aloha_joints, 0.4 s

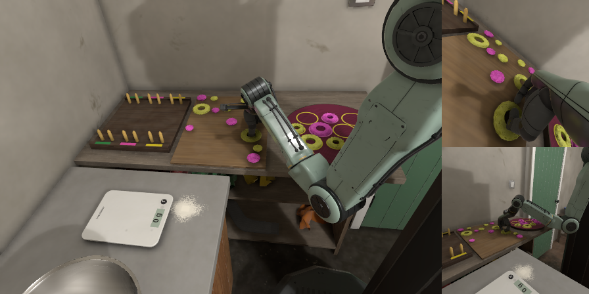R joints 46 6 113 -22 -88 33, 388 -402 17, 0 0 -100, 11 -99 0, 6, tips 22 37 129, 24 71 131, 8 52 78, -13 50 71. Torso joints 663. Base. Camera 251 389 642, 24 -72 -66, -97 -25 -8
[0.796, 0.097, 1.974, -0.382, -1.540, 0.568, 0.05, 0.022, 0.037, 0.129, 0.024, 0.071, 0.131, 0.008, 0.052, 0.078, -0.013, 0.050, 0.071, 0.663, 0.000, 0.000, 0.000]

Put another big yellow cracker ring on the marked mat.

[0.857, 0.104, 2.083, -0.351, -1.628, 0.478, 0.00, 0.023, 0.044, 0.126, 0.025, 0.065, 0.128, 0.008, 0.053, 0.076, -0.013, 0.051, 0.067, 0.663, 0.000, 0.000, 0.000]
